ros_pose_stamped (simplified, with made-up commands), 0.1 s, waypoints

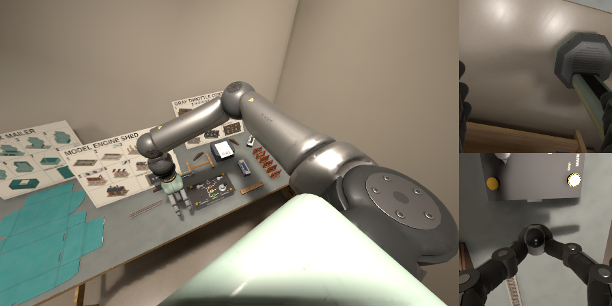R 500 -33 108, 0 -1 -100, -99 12 0, 15, tips 0 -17 145, 23 80 144, 0 16 146, -23 83 143. L 317 485 383, 0 0 -100, 0 -100 0, 126, tips 0 76 145, 23 -74 147, 0 -74 147, -23 -74 147. Base. Head -34 49. Camera 119 -41 741, 54 -37 -75, -57 -82 0
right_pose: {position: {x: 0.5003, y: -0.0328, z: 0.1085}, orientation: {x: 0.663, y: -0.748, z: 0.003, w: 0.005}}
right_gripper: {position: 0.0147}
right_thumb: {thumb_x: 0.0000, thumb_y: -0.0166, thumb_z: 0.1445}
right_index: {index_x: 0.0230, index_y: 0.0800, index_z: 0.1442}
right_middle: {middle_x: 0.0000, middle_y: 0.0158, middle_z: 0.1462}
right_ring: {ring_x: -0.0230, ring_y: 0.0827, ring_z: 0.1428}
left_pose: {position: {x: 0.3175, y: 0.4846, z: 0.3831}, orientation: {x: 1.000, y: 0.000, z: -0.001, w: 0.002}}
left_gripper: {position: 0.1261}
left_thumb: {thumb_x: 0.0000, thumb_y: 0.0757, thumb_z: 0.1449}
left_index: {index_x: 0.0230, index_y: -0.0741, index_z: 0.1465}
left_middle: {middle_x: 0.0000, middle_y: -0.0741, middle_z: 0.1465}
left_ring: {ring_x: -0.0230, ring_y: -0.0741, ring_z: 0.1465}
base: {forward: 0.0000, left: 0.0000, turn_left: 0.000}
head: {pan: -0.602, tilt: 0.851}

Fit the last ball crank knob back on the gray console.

right_pose: {position: {x: 0.4745, y: -0.1002, z: 0.1045}, orientation: {x: 0.669, y: -0.744, z: 0.006, w: -0.002}}
right_gripper: {position: 0.0004}
right_thumb: {thumb_x: 0.0000, thumb_y: -0.0116, thumb_z: 0.1425}
right_index: {index_x: 0.0230, index_y: 0.0781, index_z: 0.1448}
right_middle: {middle_x: 0.0000, middle_y: 0.0077, middle_z: 0.1431}
right_ring: {ring_x: -0.0230, ring_y: 0.0777, ring_z: 0.1448}
left_pose: {position: {x: 0.3177, y: 0.4839, z: 0.3835}, orientation: {x: 1.000, y: 0.000, z: -0.001, w: 0.001}}
base: {forward: -0.0002, left: 0.0004, turn_left: 0.000}
head: {pan: -0.598, tilt: 0.851}
